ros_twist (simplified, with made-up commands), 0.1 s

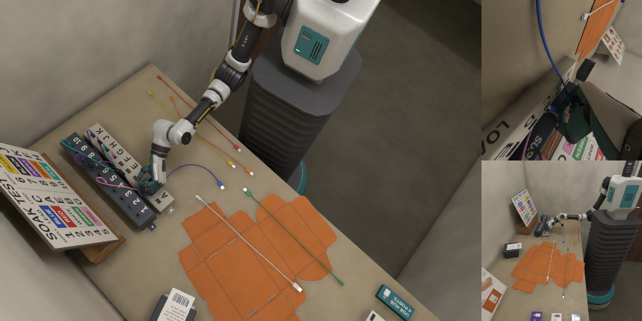R 599 -273 883, 83 -40 -39, 32 91 -25, 0, tips 17 38 107, 19 52 109, 7 44 67, -10 42 59, -21 40 54. Base. Camera 805 127 2041, -39 -13 -91, -53 84 11

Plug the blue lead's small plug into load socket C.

twist: {linear: {x: -0.004, y: -0.001, z: -0.010}, angular: {x: 0.36, y: -0.01, z: 0.24}}
gripper: {position: 0.000}
thumb: {thumb_x: 0.000, thumb_y: 0.000, thumb_z: 0.000}
index: {index_x: 0.000, index_y: 0.000, index_z: 0.000}
middle: {middle_x: 0.000, middle_y: 0.000, middle_z: 0.000}
ring: {ring_x: 0.000, ring_y: 0.000, ring_z: 0.000}
little: {little_x: 0.000, little_y: 0.000, little_z: 0.000}
cmd_vel: {linear: {x: 0.000, y: 0.000}, angular: {z: 0.00}}
